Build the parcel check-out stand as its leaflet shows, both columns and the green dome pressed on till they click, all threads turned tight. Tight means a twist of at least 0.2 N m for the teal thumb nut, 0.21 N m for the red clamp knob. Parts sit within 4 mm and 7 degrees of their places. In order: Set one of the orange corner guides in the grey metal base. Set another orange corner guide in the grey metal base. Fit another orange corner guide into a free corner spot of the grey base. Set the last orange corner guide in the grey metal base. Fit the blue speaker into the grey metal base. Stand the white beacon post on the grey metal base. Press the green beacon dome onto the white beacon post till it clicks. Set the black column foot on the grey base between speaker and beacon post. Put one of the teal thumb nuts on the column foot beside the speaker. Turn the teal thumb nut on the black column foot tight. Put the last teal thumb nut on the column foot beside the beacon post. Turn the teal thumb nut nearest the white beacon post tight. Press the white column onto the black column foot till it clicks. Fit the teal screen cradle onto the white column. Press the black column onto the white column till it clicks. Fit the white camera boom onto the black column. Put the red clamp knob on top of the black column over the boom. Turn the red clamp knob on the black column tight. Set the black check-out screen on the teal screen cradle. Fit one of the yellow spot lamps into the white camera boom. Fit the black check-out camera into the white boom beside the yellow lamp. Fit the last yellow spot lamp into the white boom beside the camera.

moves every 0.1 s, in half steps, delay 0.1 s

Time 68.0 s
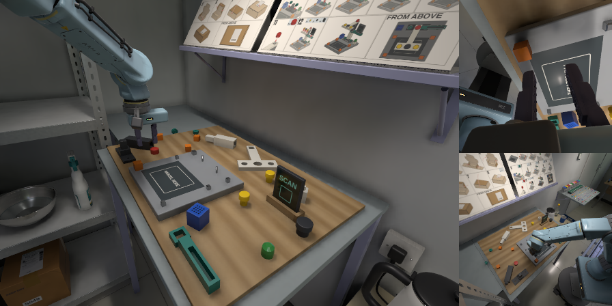C526 R441573400500600499586500552032e420481332

R556510592500520500500
R555522596500520500500
R549536596500518500500
R543544594500518500500
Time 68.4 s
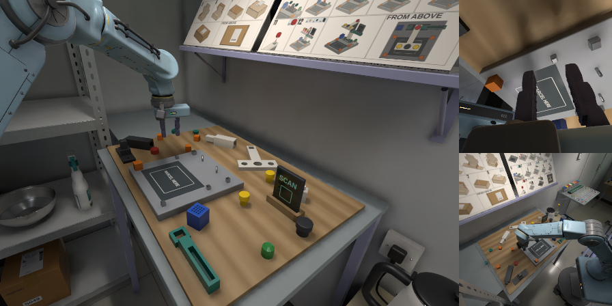C526 R455574421500600499593500537032e426494348

R537544586502518501500
R529536571502516501500
R522526549502510501500
R512516529500506500500
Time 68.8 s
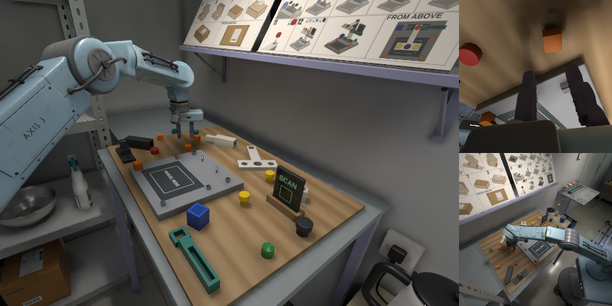C526 R463583438500600499597501525032e433516362

R504506514
R503502505
hold
hold
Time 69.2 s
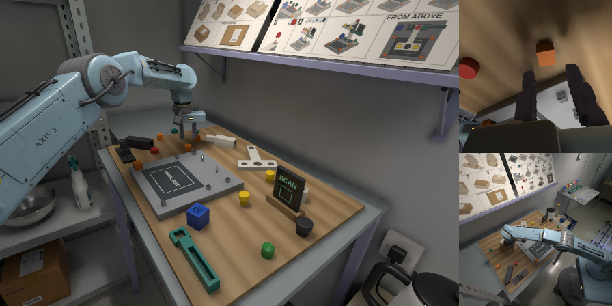C526 R464584441500600498597501524032e435523366

R500524500
R503544499
R503550499
R502540501503500499500
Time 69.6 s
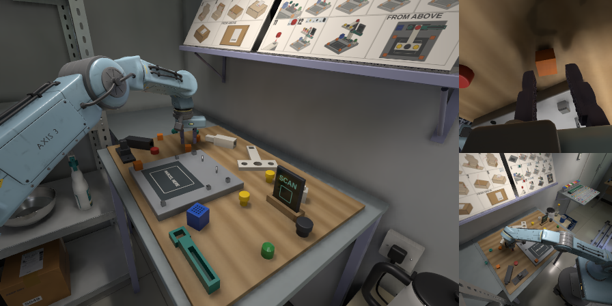C526 R464590441500600498597501524032e436524366

R502528501
R502518501
hold
hold
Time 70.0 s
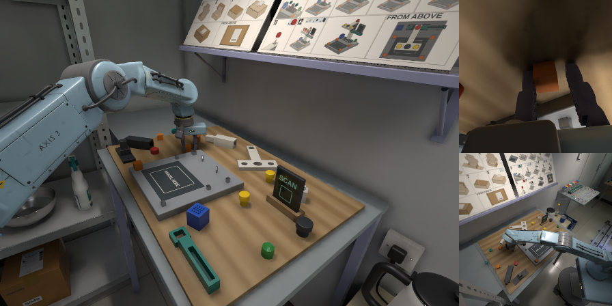C526 R465596441500600499597500524032e436526367

R500500500500500500469
hold
hold
hold
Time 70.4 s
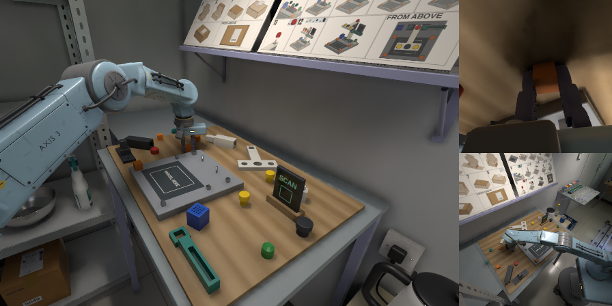C526 R465596441500600499597500524022e436526367

hold
hold
hold
hold
R500492500
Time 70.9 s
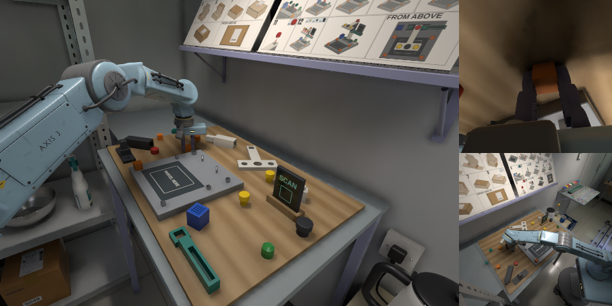C526 R465596441500600499597500524021e436526367

R501482498500498500500
R499464485500492500500
R495452469500486500500
R491446444500476500500e480414458
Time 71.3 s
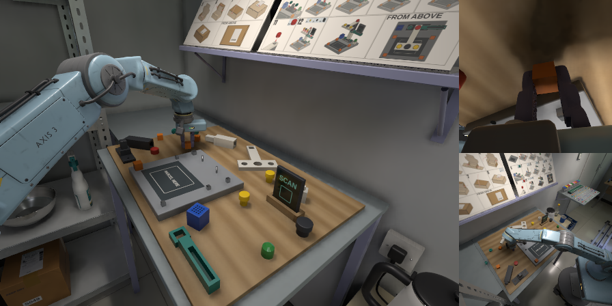C526 R464590439500600500596500528021e436523365

R488456422500468500500
R486472409500464500500
R486488409498466499500
R490496429498474499500
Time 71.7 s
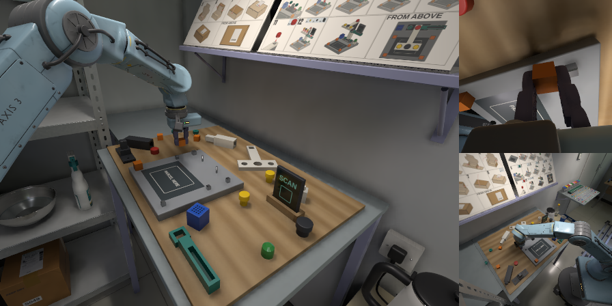C526 R462582422500600500587500549021e432503354

R494498454497484501500
R499500479
R498500493500498500500
hold
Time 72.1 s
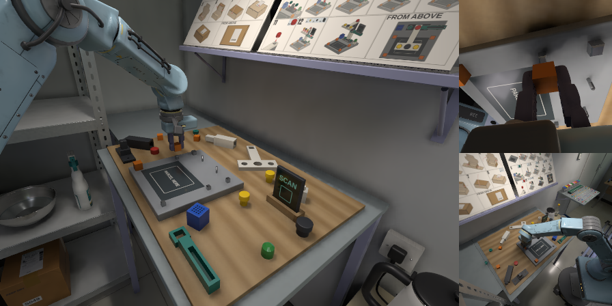C526 R460582413500600499581501558021e432494346

hold
R502512501
R502522501
R500524500
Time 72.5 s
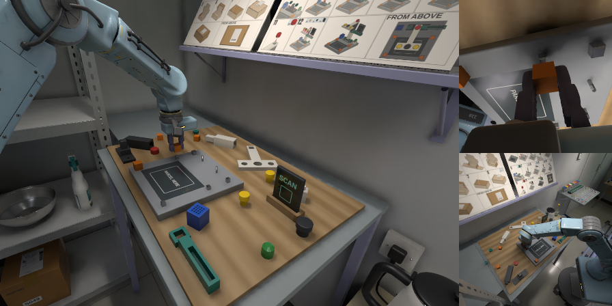C526 R460584413500600499581501558021e431494347

R500518500
R500516500
R500516500
R500518500
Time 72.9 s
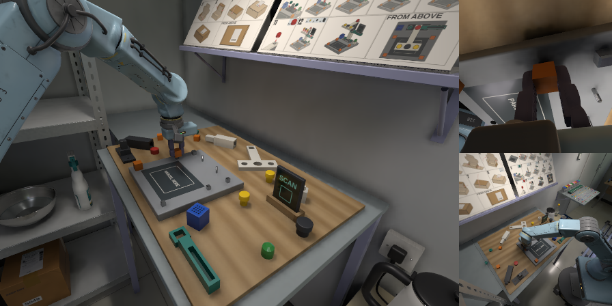C526 R460588413500600499581501558021e432496348

R500518500
R500512500
hold
hold
R500500500
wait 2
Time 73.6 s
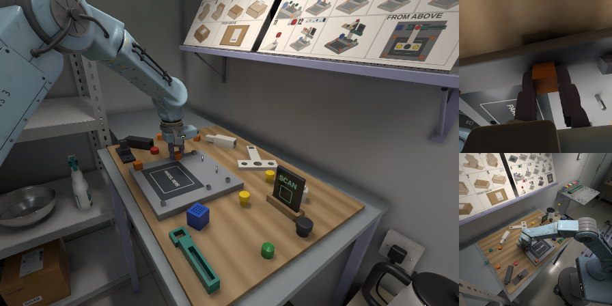C526 R460590413500600499581500558021e432497349

hold
R500500500500500500510
hold
hold
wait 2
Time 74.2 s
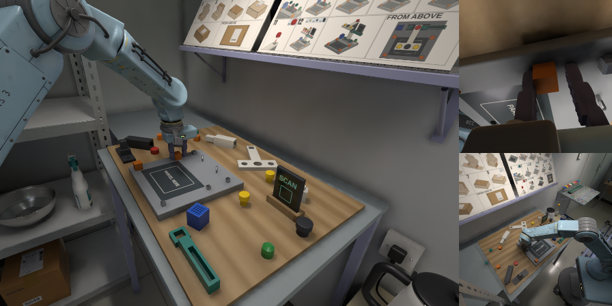C526 R460590413500600499581501558031e432497349

hold
R496500499
R495500496
R495494496
R499486497
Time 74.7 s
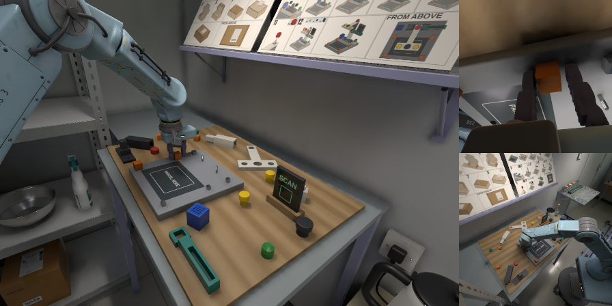C526 R460590413500600499581500558031e432496349

R500474500
R499462504
R490460518504504501500
R481466534508506502500
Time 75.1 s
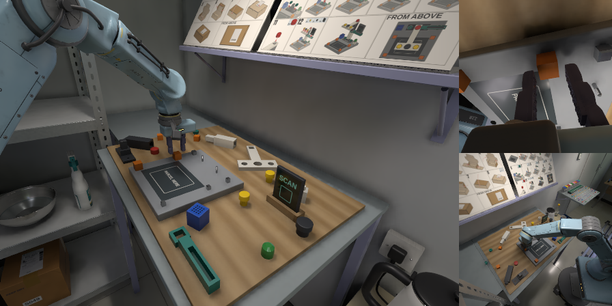C526 R459583413500600500582500558031e431494347

R466482558511510506500
R454496582515514507500
R445508598518516508500
R441512603520518509500
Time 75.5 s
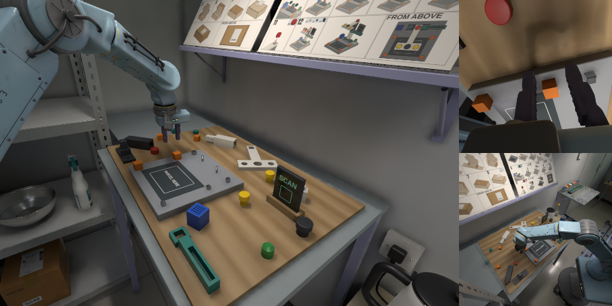C526 R451580428496600509586498551031e429497350

R440514607520518511500
R439516608520518511500
R445514596518516510500
R454510582516514509500
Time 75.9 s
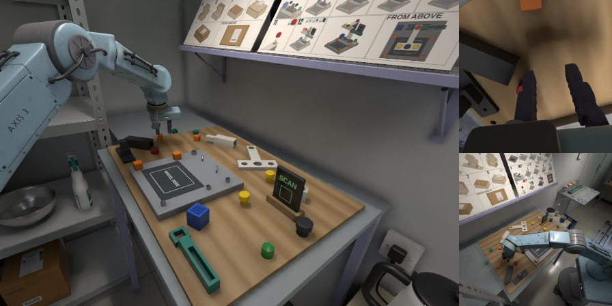C526 R440583448492597522592498540031e426510360

R468508559512510508500
R482506536507506504500
R491500516
R498500506502500501500
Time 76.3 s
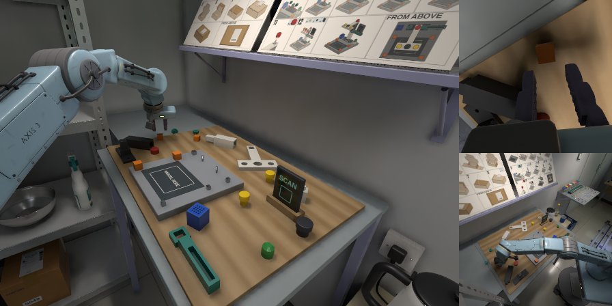C526 R432585461489594531595500533031e424520366

hold
hold
R498520506500502500500
R498538512
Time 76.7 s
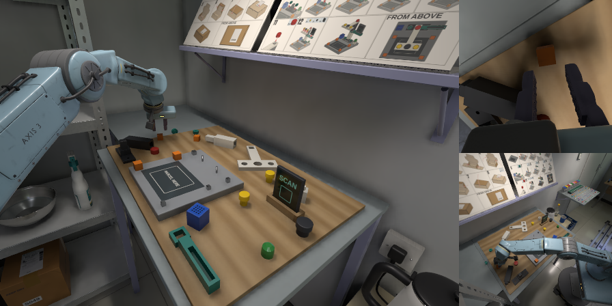C526 R432585462489594532595500532031e424521367

R499544516
R498536512
R499526508
R502516507
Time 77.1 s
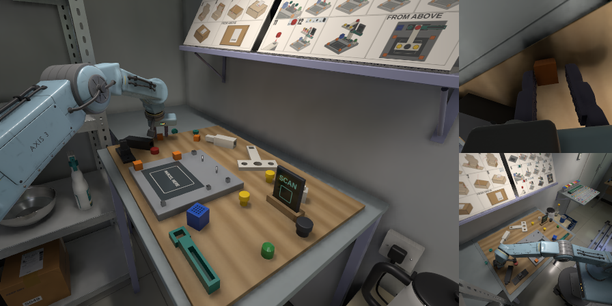C526 R432594464489594531595500532031e424528369

hold
hold
hold
R500500500500500500469
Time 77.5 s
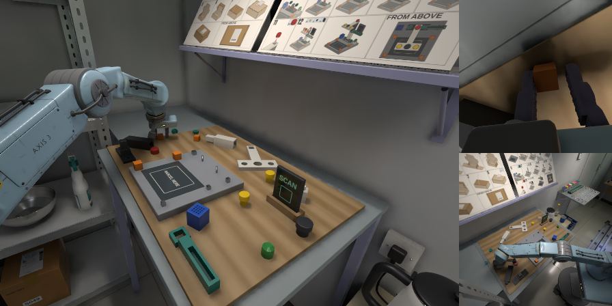C526 R432595465489594531595500532031e424530370

hold
hold
hold
hold
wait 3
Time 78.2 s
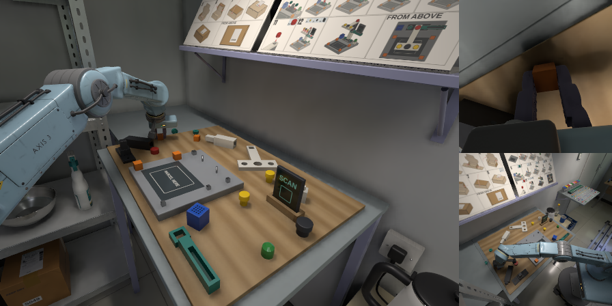C526 R432595465489594531595500532022e424530370

hold
hold
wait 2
R500494500
R503486497
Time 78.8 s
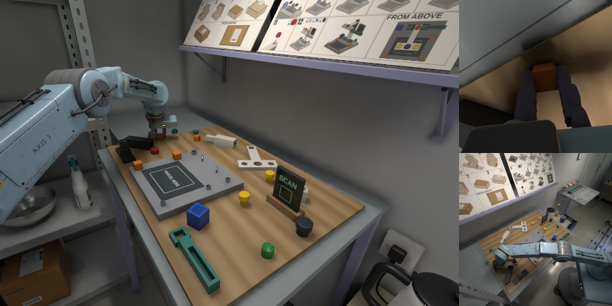C526 R432595465489594531595500532021e424530370

R509476484
R519468466500498500500
R535462444500494500500
R548462423500492500500
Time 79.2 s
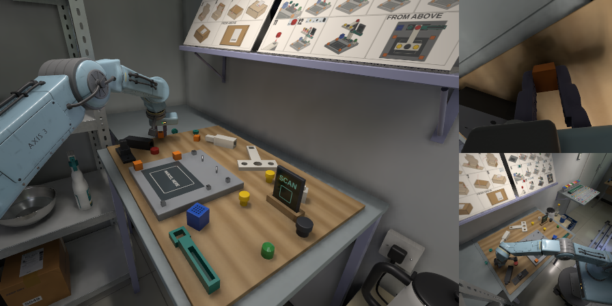C526 R434590462489594532595500532021e425523367

R558466407500492500500e531406439
R562470400498490499500e534414435
R565476399498490499500e539424433
R565480397500490500500e541434431
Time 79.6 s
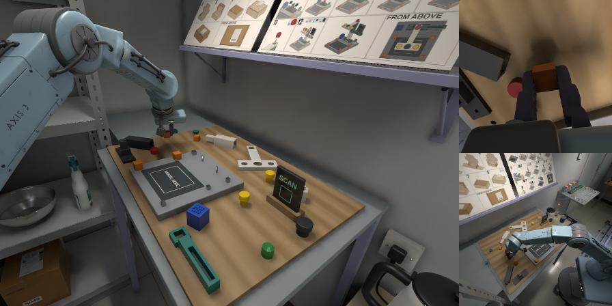C526 R444584446487594531593500537021e432503354

R564486395499490502500
R563488397497490501500
R565492399498490499500
R565492397500490500500
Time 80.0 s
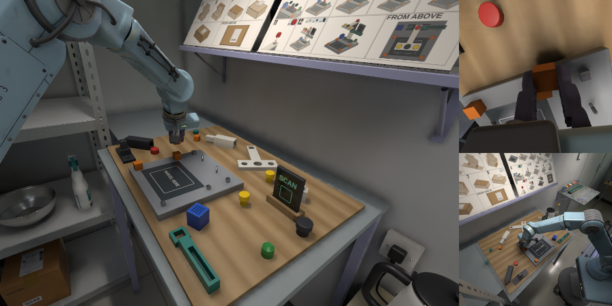C526 R460579420484594530589501545021e441490339

R566496395500490500500
R563502397500490500500
R563508399499490502500
R565510397499490502500
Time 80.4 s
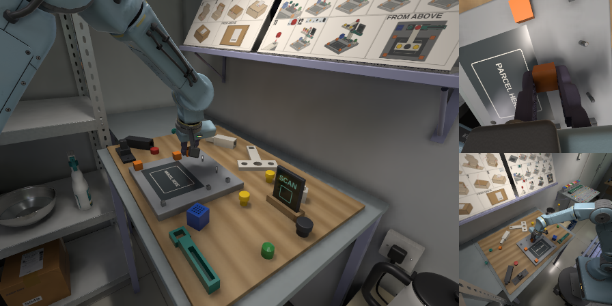C526 R473579398482594529586500552021e449483325

R560510408500492500500
R548510423500494500500
R535508446498496499500
R522506465498496499500
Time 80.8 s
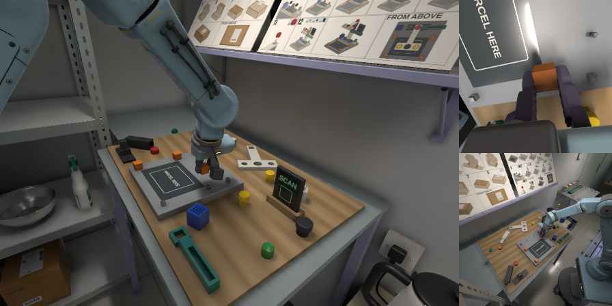C526 R486581378480594528582501557021e456480314

R509502484
hold
hold
R500512500
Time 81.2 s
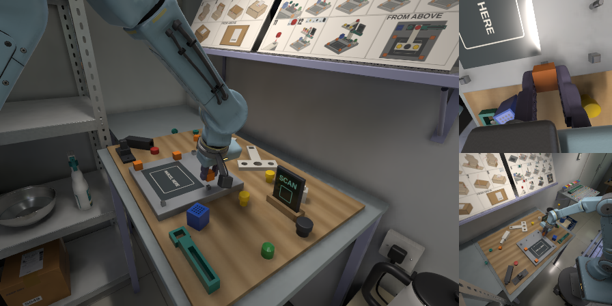C526 R489581373479594527581501558021e458480312

R500522500
R500522500
R500518500
R500516500
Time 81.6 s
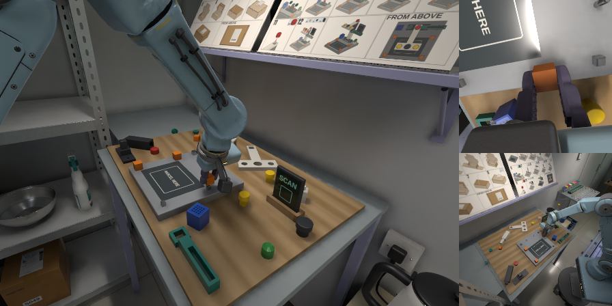C526 R489585373479594527581501558021e459482313

R500516500
R500518500
R500518500
R500512500
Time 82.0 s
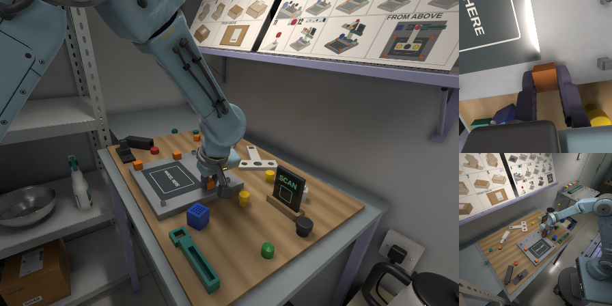C526 R489588373480594527581501558021e461483314

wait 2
R500502500
hold
R500500500
R500500500500500500510
hold
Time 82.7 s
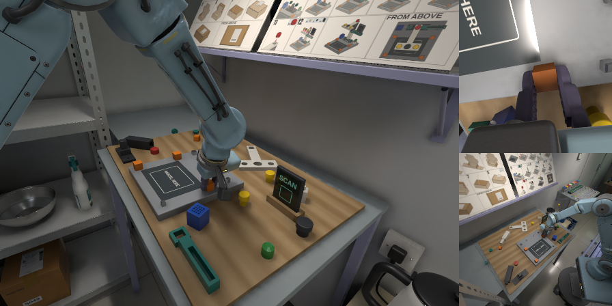C526 R489589373480594527581501558021e462483315

hold
hold
hold
hold
R496500499
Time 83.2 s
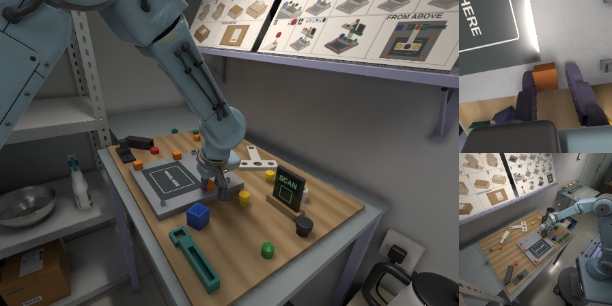C526 R489589373480594527581501558032e462483314

R495500496
R495494496
R499486496
R504470495
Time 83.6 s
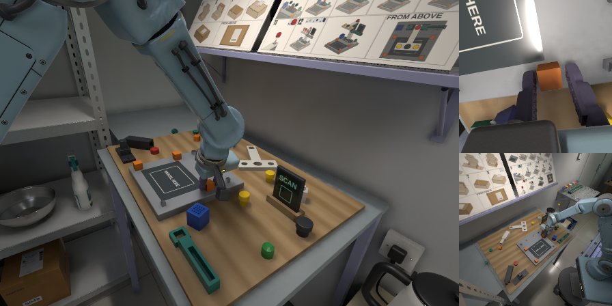C526 R488588372480594527581501558032e461483314

R505458497500502500500
R501456509500504500500
R495462528500508500500
R488476557501516498500
